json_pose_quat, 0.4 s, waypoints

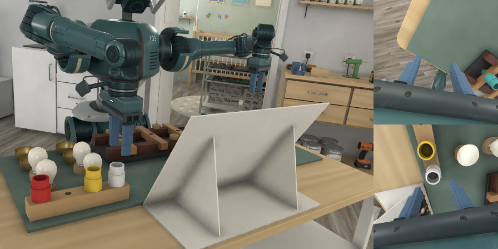R 593 -284 139, 0 0 -100, -100 1 0, 54. L 362 386 190, 0 0 -100, 34 -94 1, 56. Base. Camera 1290 -630 444, -76 58 -30, 58 81 10
{"right": {"position": [0.593, -0.284, 0.139], "rotation": [0.001, -0.704, 0.710, 0.001], "gripper": 0.054}, "left": {"position": [0.362, 0.386, 0.190], "rotation": [0.003, 0.985, 0.170, 0.002], "gripper": 0.056}, "base": [0.000, 0.000, 0.000]}

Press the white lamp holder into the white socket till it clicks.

{"right": {"position": [0.598, -0.292, 0.116], "rotation": [0.001, -0.704, 0.710, -0.002]}}
